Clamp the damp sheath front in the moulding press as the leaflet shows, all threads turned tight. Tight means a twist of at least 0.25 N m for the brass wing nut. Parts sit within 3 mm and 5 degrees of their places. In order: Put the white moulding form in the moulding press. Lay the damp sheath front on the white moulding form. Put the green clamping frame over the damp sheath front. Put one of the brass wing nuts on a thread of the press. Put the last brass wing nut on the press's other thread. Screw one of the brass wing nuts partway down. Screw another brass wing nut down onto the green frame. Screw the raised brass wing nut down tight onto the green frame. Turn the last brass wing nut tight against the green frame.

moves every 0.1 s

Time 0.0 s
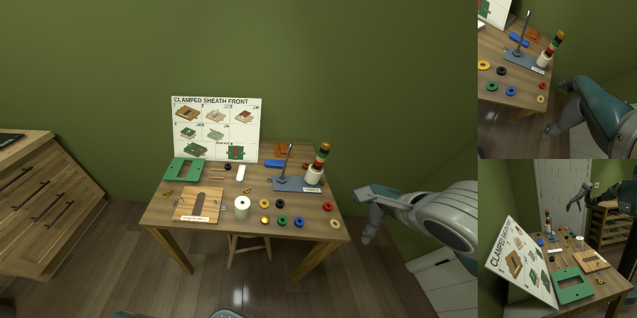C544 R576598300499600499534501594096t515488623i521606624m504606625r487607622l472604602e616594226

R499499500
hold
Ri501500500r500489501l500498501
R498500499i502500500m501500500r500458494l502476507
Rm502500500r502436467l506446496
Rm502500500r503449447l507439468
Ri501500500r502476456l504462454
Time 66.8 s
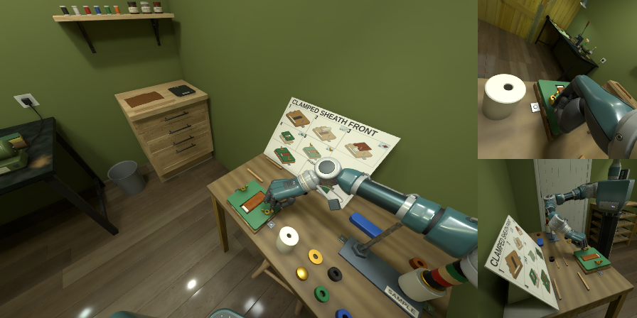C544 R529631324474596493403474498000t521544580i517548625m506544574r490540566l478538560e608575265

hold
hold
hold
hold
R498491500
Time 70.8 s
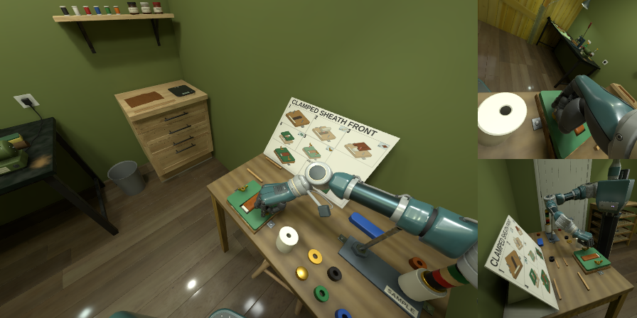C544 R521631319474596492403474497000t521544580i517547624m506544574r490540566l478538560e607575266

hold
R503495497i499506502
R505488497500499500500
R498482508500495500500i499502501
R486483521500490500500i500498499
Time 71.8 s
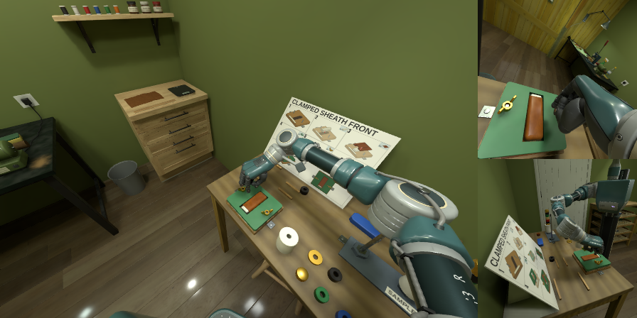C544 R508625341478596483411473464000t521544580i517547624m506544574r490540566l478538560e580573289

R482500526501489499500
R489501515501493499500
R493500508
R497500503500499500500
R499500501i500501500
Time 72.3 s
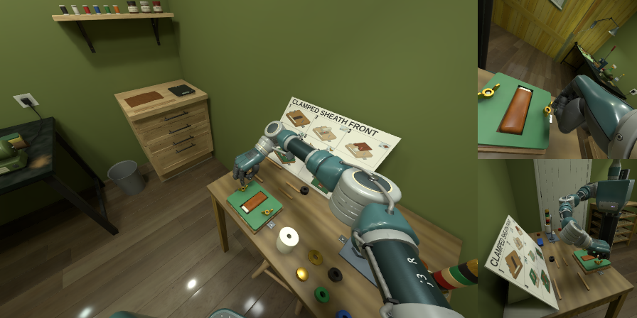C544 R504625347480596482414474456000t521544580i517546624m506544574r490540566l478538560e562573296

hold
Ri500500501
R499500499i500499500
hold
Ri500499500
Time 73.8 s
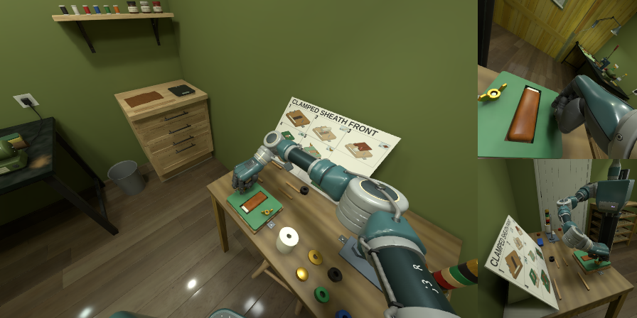C544 R502632342480596482414474456000t521544580i518548625m506544574r490540566l478538560e567577294

R490500508
R492500514
R498500518
R503500519
R509500515
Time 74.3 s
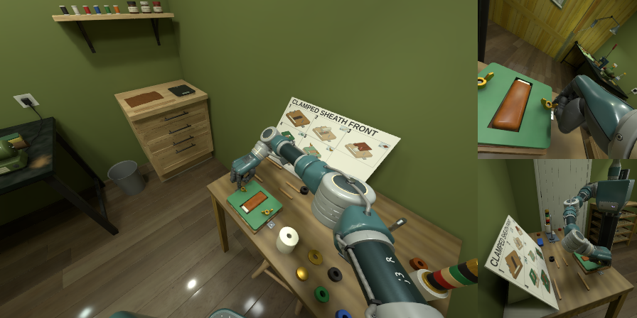C544 R501632350480596481414473456000t521544580i517550625m506544574r490540566l478538560e554577297

R513499509i500498499
R516499502i500497499
R516499495i500496499
R514499487i500497499e532498495
R509499481i500495498
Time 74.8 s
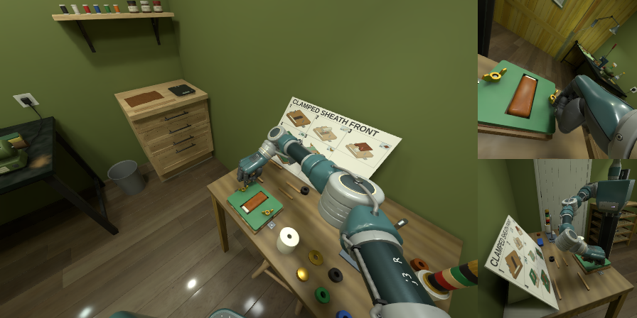C544 R508632349480596482414474456000t521544580i517549625m506544574r490540566l478538560e557576296

R503500476i500495498
R495500477500499500500i500498499
R488500482i500499500
R483499489
R483500497
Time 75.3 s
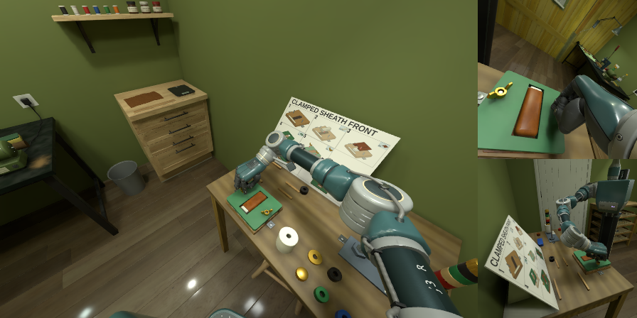C544 R504632342480596482414474455000t521543580i518541622m506544574r490540566l478538560e568577294

R483500505i499503501
R487501512
R492500518i499505502
R499500520i499505502
R505500520i499503501
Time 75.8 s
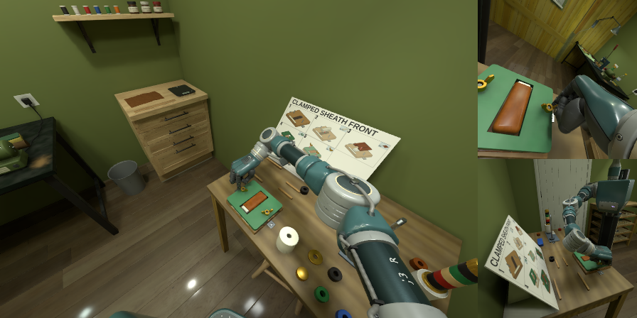C544 R501632349480596481415474455000t521544580i517549625m506544574r490540566l478538560e556577297

R511500514i499502501
R515499507
R517499498
R516499491i500499500
R512499484i500497499e537499493
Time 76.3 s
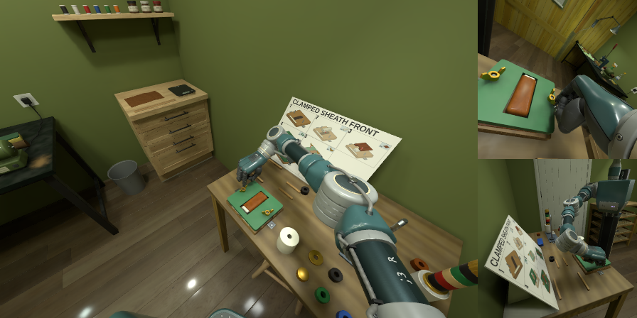C544 R507632351480596482414474456000t521544580i516553626m506544574r490540566l478538560e555577297

R506499479
R499499474i500496499
R493499477
R487499484
R483500493i499503501
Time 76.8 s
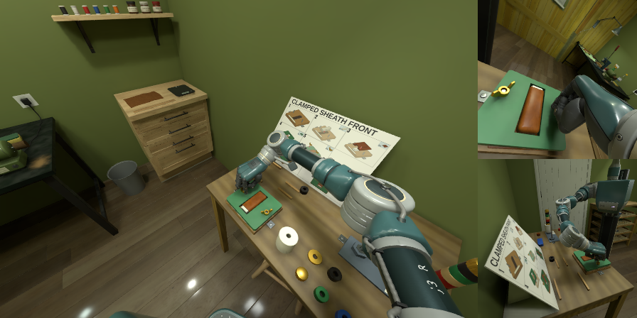C544 R505631342481596482414474455000t521544580i518544623m506544574r490540566l478538560e568576294

R481500501
R483500508
R489500514i499505502
R495500519
R501500519i499505502
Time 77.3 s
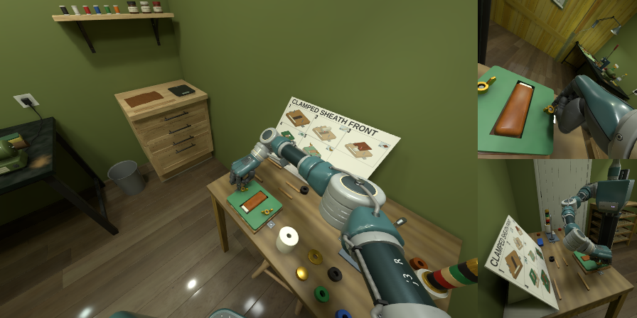C544 R500632348480596481415474455000t521544580i517549625m506544574r490540566l478538560e558577297

R507500517
R513499511
R516499504i500499500
R517499496i500498499
R515499489i500497499e530498494
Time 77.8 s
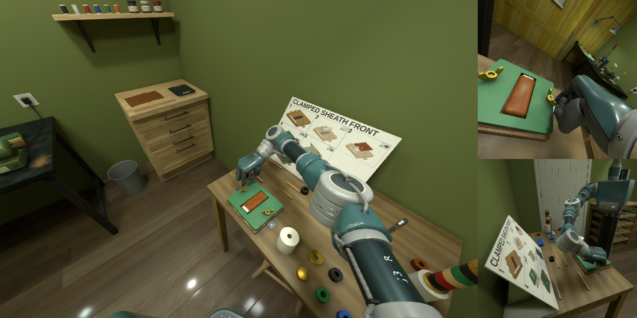C544 R507632351480596482414474455000t521544580i516553626m506544574r490540566l478538560e553576297

R510499483i500498499
R504499477i500497499
R496499476i500497499
R490499479i500497499
R484500487
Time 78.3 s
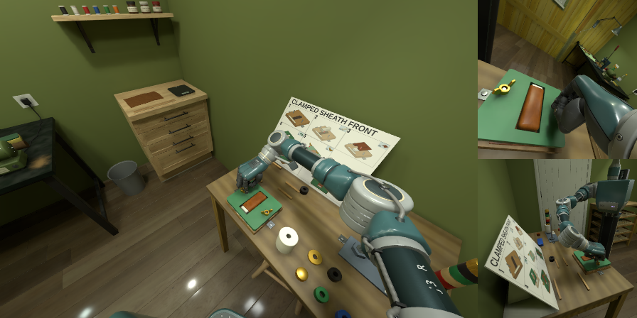C544 R506632342481596482414474455000t521544580i518544623m506544574r490540566l478538560e568577294

R482500495i499500500
R482500504i499501501
R486500511i499503501
R491500516i499504501
R497500520i499503501
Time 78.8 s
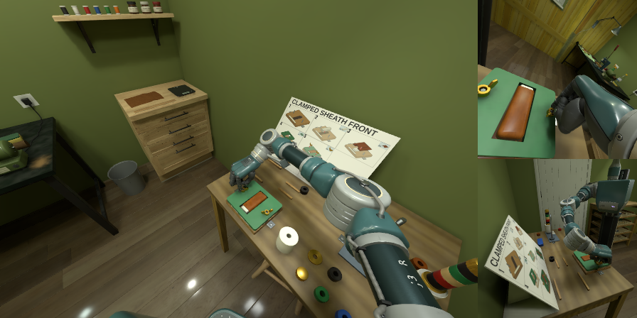C544 R500632346480596481415474455000t521544580i518545624m506544574r490540566l478538560e560577296

R504500520i499506502
R510500516i499504501
R515499508i499503501
R517499500
R516499493
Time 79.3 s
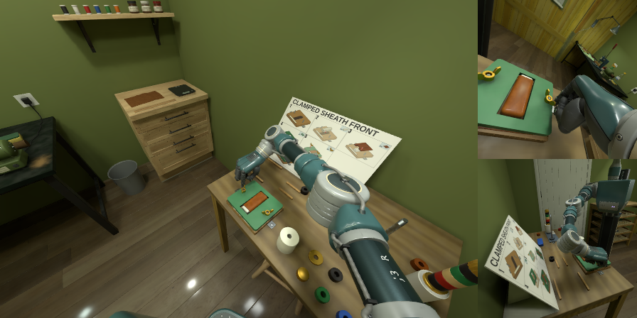C544 R506632352480596482414474455000t521544580i516553626m506544574r490540566l478538560e551576298

R513499486i500498499e533498494
R507499481i500497499
R501499476i500498499
R494499478i500498499
R488499483i499502501
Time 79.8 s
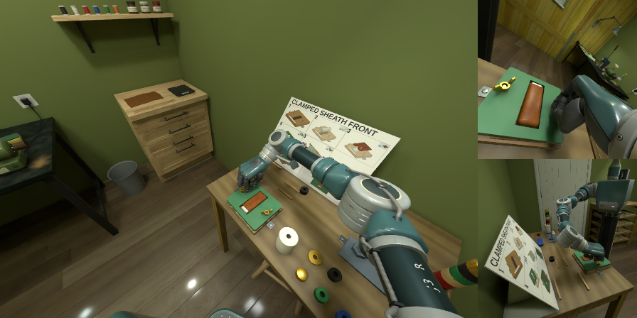C544 R507632343480596482414474455000t521544580i518545623m506544574r490540566l478538560e567576294

R487500489
R491500495i499504501
R496500498i499503500
hold
Ri499506502
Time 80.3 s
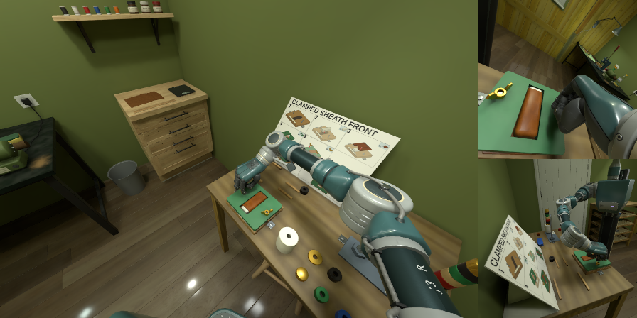C544 R505632342480596482414474455000t521544580i518545622m506544574r490540566l478538560e568577293

R496500500i498508503
R492500502i499502501
R490499503i499504501
R491499503i500497499
R493499503500505500500i499502501
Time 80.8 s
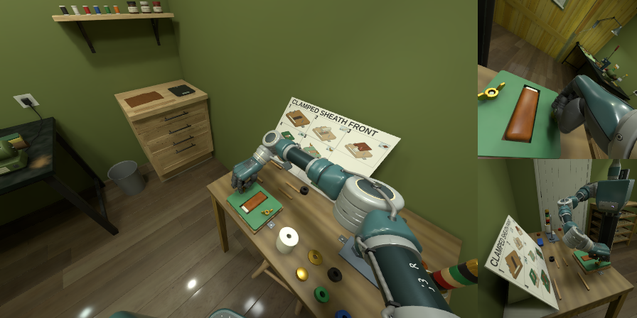C544 R502632343480596481414474456000t521544580i518545623m506544574r490540566l478538560e565577294

R495499503500515500500i500497499e517498495
R497499503500522500500i500499500e530499488
R498499503501524500500i500498499
R498499504501525500500i500497499
R499499505500525500500i501496498
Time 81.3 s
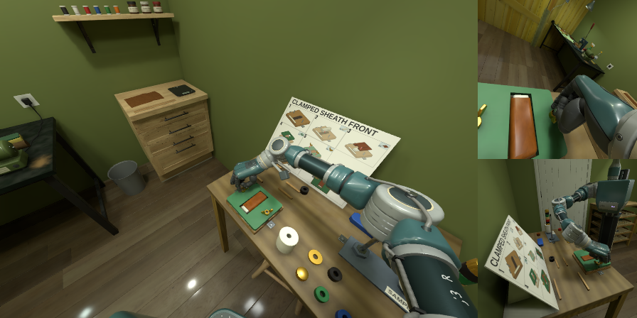C544 R500631345475596490404474492000t521544580i518543623m506544574r490540566l478538560e578577289

R499499505500525500500e525496486
R500499505501525500500i501496498e523491488
R501499505501525500500i500496498e521487489
R502499505501525500500e517484492
R503499506501525500500i501496498e513477495
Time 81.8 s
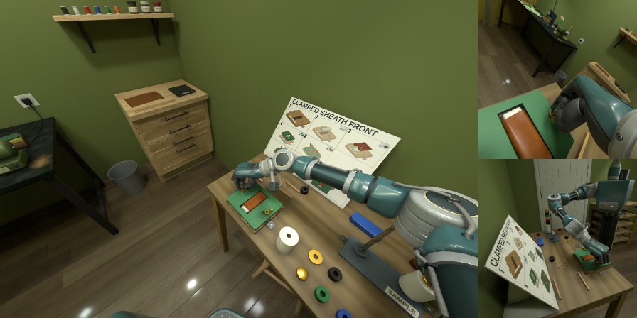C544 R500632347473596502409474533000t521544580i518542622m506544574r490540566l478538560e589572284

R503499506501525500500e507464500
R503499505500523500500i501495498e499454505
R502499503500520499500e485444511
R500499501500517500500i500494497
R502499502501513500500
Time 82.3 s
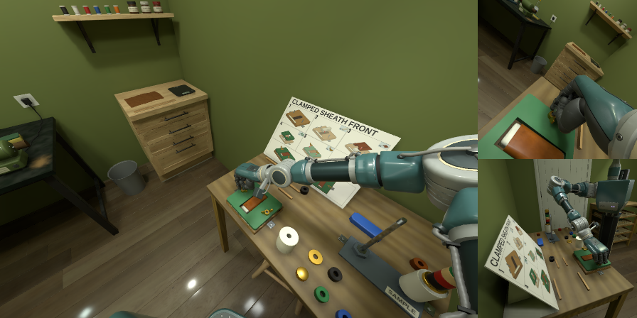C544 R501632349475596511427474564000t521544580i520538620m506544574r490540566l478538560e584546287

R504499502i500497498
hold
R502500501500500499500
Ri498498499
hold
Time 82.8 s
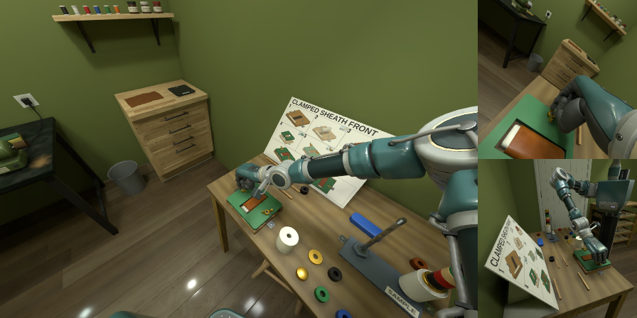C544 R501631349476596512430474566000t521544580i519540621m506544574r490540566l478538560e578537289

hold
Ri501495498
R501499499
R498496496i501496498
R496492493
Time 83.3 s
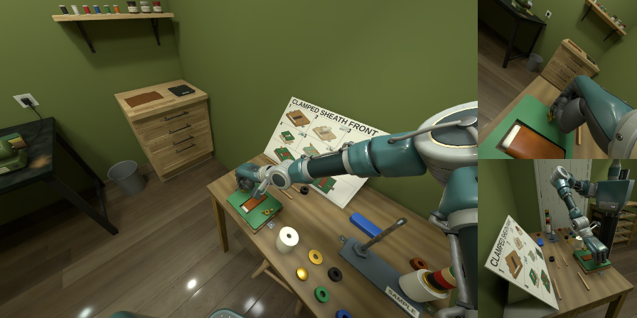C544 R501630349476596512430474566000t521544580i519537620m506544574r490540566l478538560e576535289

R495483493i499500500
R496476496i499504502
R498476498i499506503
R499483499
R499491499i499504502
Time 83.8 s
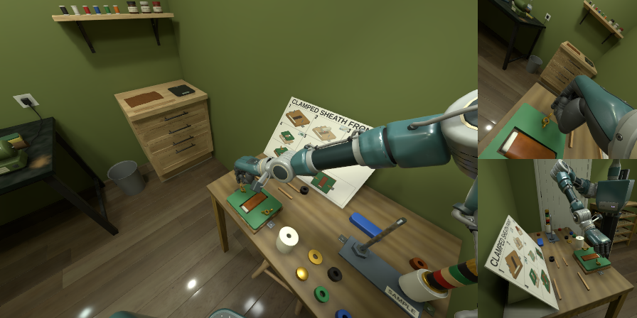C544 R500621348476596512430474566000t521544580i518544623m506544574r490540566l478538560e576527286

R498497499i499503501
hold
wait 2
R499500499i500502501
B500504497
B499514488
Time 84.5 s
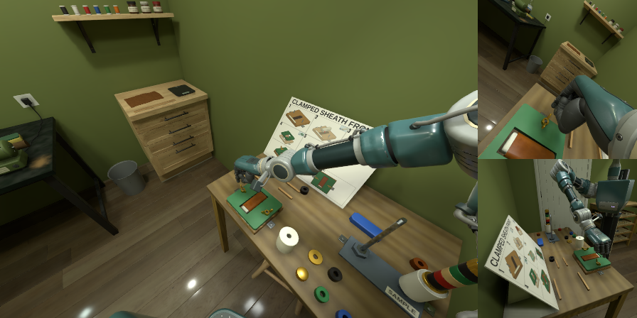C544 R500620347476596512429474566000t521544580i518547624m506544574r490540566l478538560e576527286

B498529475
B497543463
B497554454
B498559449
B498559449
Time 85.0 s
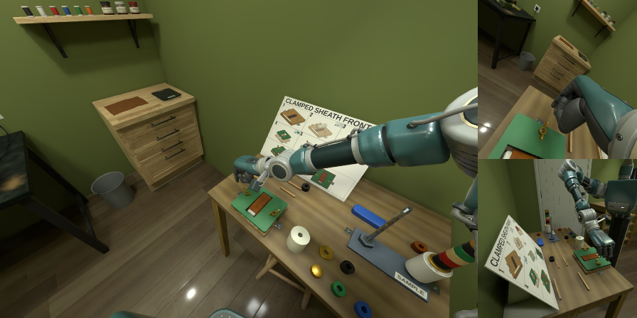C544 R500620348476596512429474566000t521544580i518547624m506544574r490540566l478538560e576527286

B498554453
B498545461
B499532472
B499516485
hold
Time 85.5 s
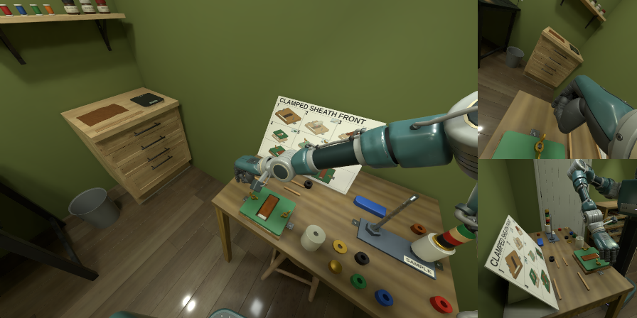C544 R501620347477596512429475566000t521544580i518547624m506544574r490540566l478538560e578527285

hold
hold
hold
hold
hold
